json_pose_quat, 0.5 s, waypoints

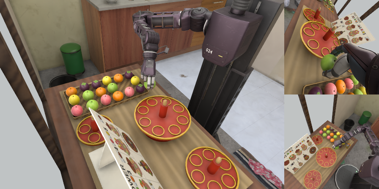R 426 -120 141, 0 -1 -100, 69 72 -1, 49, tips 13 6 105, 20 68 106, 5 68 105, -8 35 49, -18 34 44. Base. Camera 903 325 659, -51 -53 -67, -75 66 6
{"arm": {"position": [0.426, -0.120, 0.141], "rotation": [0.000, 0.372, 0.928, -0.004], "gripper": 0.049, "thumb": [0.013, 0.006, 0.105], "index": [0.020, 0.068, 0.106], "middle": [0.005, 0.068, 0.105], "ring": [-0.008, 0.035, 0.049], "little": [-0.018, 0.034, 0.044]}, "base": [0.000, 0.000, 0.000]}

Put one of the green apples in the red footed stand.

{"arm": {"position": [0.408, -0.022, 0.135], "rotation": [-0.001, 0.346, 0.938, -0.001], "gripper": 0.034, "thumb": [0.013, 0.013, 0.104], "index": [0.019, 0.063, 0.105], "middle": [0.005, 0.064, 0.105]}}
